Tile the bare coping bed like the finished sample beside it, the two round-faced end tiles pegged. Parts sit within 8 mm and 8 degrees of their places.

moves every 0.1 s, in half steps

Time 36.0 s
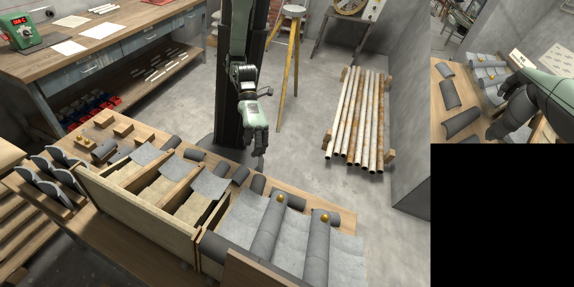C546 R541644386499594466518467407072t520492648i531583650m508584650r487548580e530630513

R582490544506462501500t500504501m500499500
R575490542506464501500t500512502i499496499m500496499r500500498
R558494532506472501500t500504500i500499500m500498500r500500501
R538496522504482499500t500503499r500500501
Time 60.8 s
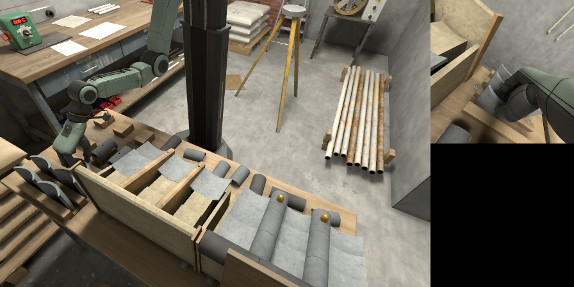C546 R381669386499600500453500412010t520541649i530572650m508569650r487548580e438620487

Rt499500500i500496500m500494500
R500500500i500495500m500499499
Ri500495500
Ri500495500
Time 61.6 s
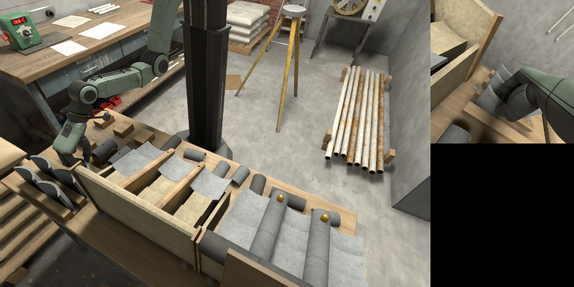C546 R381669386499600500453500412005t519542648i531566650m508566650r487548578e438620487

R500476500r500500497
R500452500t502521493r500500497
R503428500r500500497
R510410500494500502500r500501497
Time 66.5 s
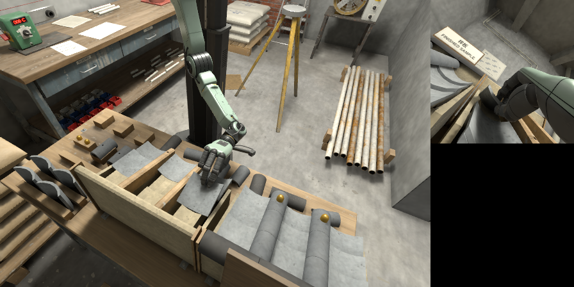C546 R499655356458547422478412459004t520541649i530564649m508564649r487552568e487618483

R499512498
R497506500t502523492i498493498m499490495
hold
hold
R495508496508502494500t502518495i499495498m499492497
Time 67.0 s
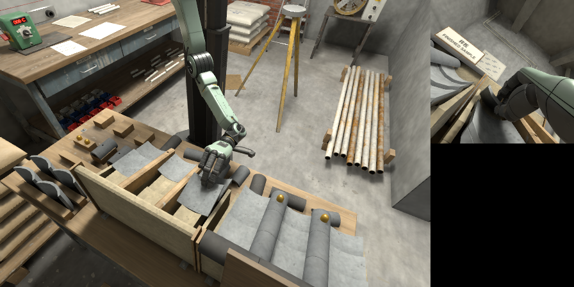C546 R499656356458547422479411459004t520541649i530564649m508564649r487552568e488618482

R494512495516502491500t500506498i500498499m500497499
R490506490525500487500t500501500i500501500m500501500
R487502485531500482500t500501499
R487494482533500481500i500502500
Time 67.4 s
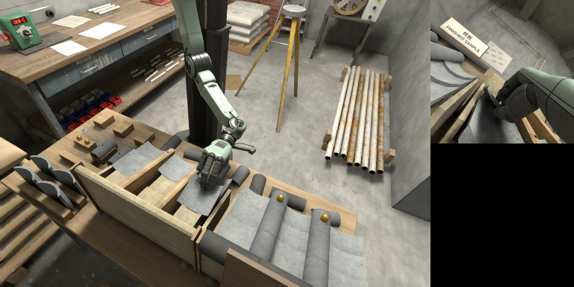C546 R498658355462562431471421445013t520533650i530565649m508566649r487552568e485619485

R490494483533500481500t500505499i500502500m500500499
R493498490533500481500t500506498i500504500m500502499
R496504498531500482500t500506497i500510500m500508500r500498503
R503510508528500484500t499505497i501514500m499512501r500497507
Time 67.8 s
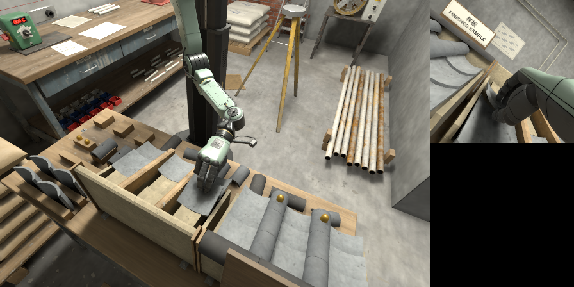C546 R498658355471580448462441429024t520528650i530570649m509571648r487552569e483620484

R507510512521500487500t499503497i501517500m499516501r500497508
R504508509t499499498i501512501m499516501r500499507
R503504500505498496500t500497499i500504501m500509501r500500505
R500500493t500497501m500500501r500500503
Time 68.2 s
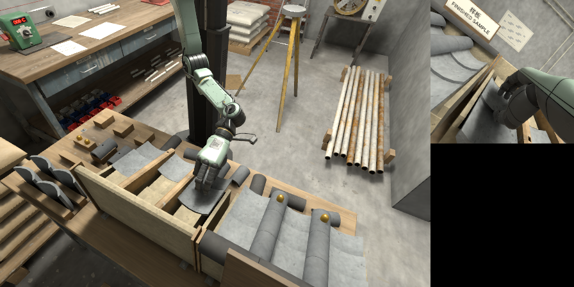C546 R499660356476587456459450424040t519529647i531587650m508590649r487549578e483620484

R495496489500500500500i500498500m500496500
R495498494m500496500
hold
Rt501502500
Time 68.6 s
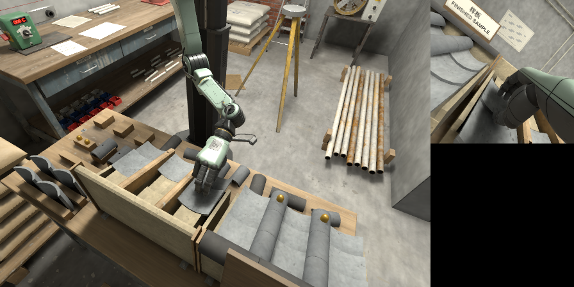C546 R498660355476587456459450424039t519527648i531585650m508585650r487549579e483619483

hold
hold
R499500498t500501501
R498500497
hold
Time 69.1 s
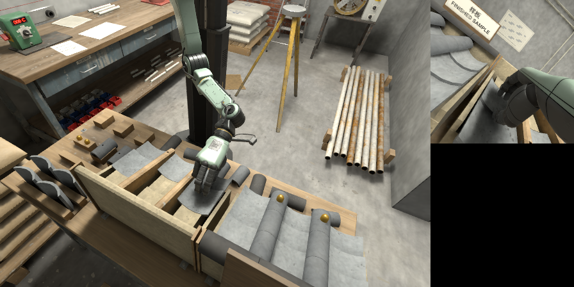C546 R498660355476587456459450424038t519528649i531585650m508585650r487549579e483619483

R499502498
hold
hold
R500496503t500502499i500498500m500498500
R501486509i500499500m500499500
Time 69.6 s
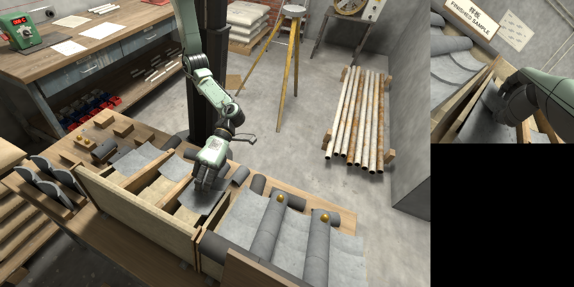C546 R498659355476587456459450424036t519529649i531584650m508584650r487549579e483619483

R499468518502500499500t500508498i500498499m500498499
R490452530506500498500t501509498i499497499m500497499r500500497
R462446540509500496500t500499500i500499500m500499500r500500501
R433452544509502496500t500497501i500501501r500500501
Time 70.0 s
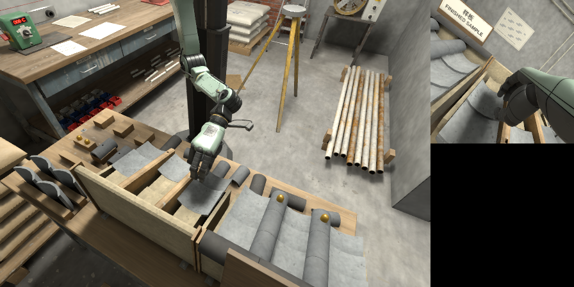C546 R492649363478589460458455421029t520534648i531582649m508582649r487549579e480622488

R413464541508502494500t500505499i500498499m500497499r500500499
R403474534510500493500t500498501i500500501m500500501r500500501
R398484527511500495500t500501500i500499500m501500500r500500501
R399490524509502496500t501507498i500495499m500496499r500500498
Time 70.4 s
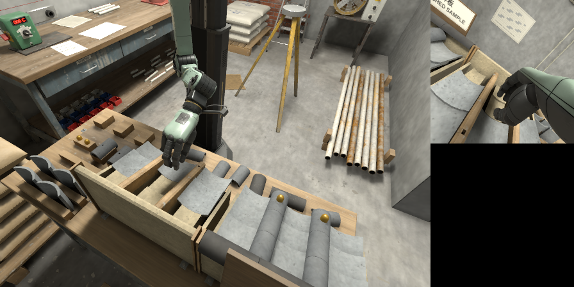C546 R471644370483593467456463419028t520534648i531581650m508581649r487549580e471626495

R399496524509502496500t500498500i500499500m500499500r500499500
R397498521511502495500r500500501
R395502519511502495500
R396504517509500496500t500497501
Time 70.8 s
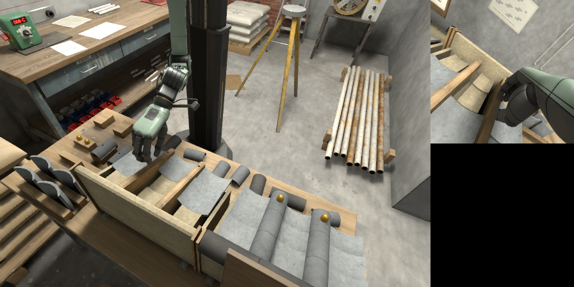C546 R452644374486595473454470417028t520533648i531580650m508580650r487548580e464627498

R396506514509500496500
R395508512509500496500
R395510509509500496500
R396514507511502495500
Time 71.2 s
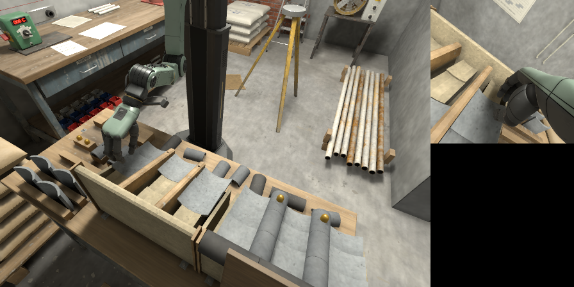C546 R426646378491598481453479414030t520531649i531580650m508580650r487549580e458626496

R396518504511502495500
R397518498509500496500
R396520494510500497500
R399524490510500497500
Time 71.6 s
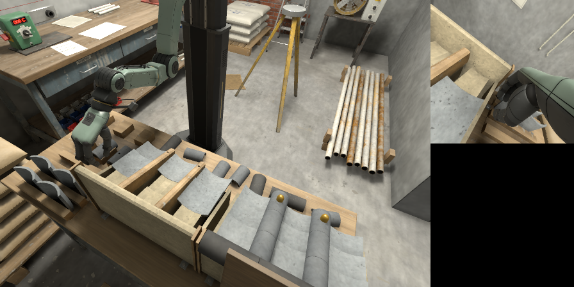C546 R403651377495599490453489413030t520531649i531581650m508580650r487549580e449623489

R401528486509500496500
R401530483509500496500
R405532482509500496500
R414532484509500496500
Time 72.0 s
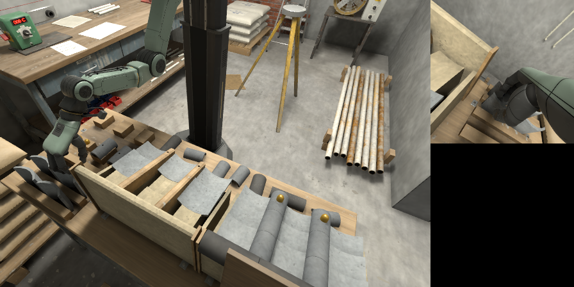C546 R382658374499600498453498412030t520531649i531581650m508580650r487549580e437615479

R435528488506500498500
R458522496503500500500
R482512499
R497502500
